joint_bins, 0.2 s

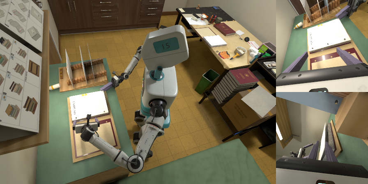R joints 37 60 -83 116 -92 -25 47, 474 -82 66, 69 72 -4, 5 -11 -99, 28. L joints 65 69 -65 100 -70 58 -54, 522 235 123, 31 -63 -71, -94 -30 -15, 128. Torso joints 374. Base. Camera 244 692 1151, -6 -59 -80, -99 -5 12

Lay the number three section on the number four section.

126 140 125 133 113 123 142 56 128 128 128 127 128 128 127 255 128 128 128 128
